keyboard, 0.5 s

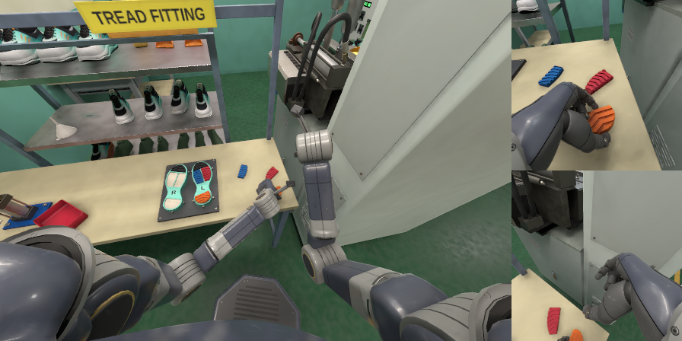R 172 431 420, -23 86 44, 89 1 45, 32, tips 15 14 124, 15 80 126, 6 43 74, -10 40 66, -22 39 59. L 91 670 399, 45 87 21, 43 0 -90, 30, tips 15 -16 125, 15 -78 125, 7 -43 74, -10 -40 66, -22 -39 59. Base. Camera 1505, 0 79 61, 100 0 0

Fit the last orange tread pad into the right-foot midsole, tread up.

L> w1 x4 thumb 0 -1 0 index 0 2 0
